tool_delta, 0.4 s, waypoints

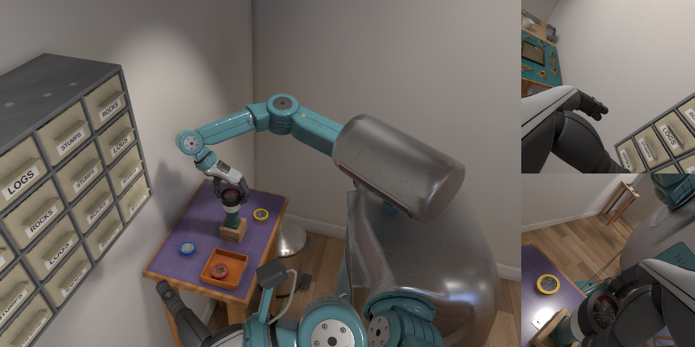R -91 804 848, 1 100 -1, 97 -1 -24, 58, tips 16 9 124, 22 83 125, 4 82 125. L -146 416 215, -82 15 55, 51 -21 83, 96, tips 15 12 123, 21 -106 124, 4 -106 125. Base. Camera 971, 0 64 77, 100 0 0

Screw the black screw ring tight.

R502500500501500507480t501530495i499481497m500490498 L499500500500500500500 B500500500
